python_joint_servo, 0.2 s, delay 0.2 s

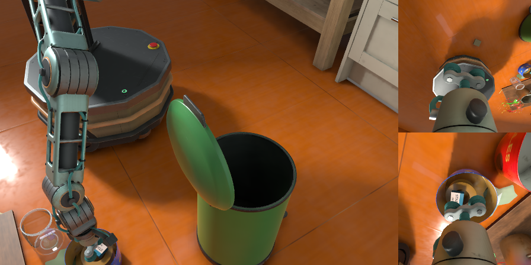R joints 61 48 -5 56 -27 -11 -39, 274 -658 114, 1 0 -100, 5 -100 0, 40. L joints 140 13 50 125 42 -26 16, 407 98 580, 0 0 -100, 0 -100 0, 40. Torso joints 241. Camera 659 -1000 1010, -17 68 -72, 97 25 0
right.servo_j([1.071, 0.832, -0.094, 0.980, -0.471, -0.192, -0.681])
right.gripper.move(0.040)
left.servo_j([2.439, 0.226, 0.866, 2.187, 0.736, -0.456, 0.278])
left.gripper.move(0.040)
torso.move(0.241)

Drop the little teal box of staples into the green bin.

right.servo_j([1.063, 0.820, -0.095, 0.981, -0.451, -0.178, -0.677])
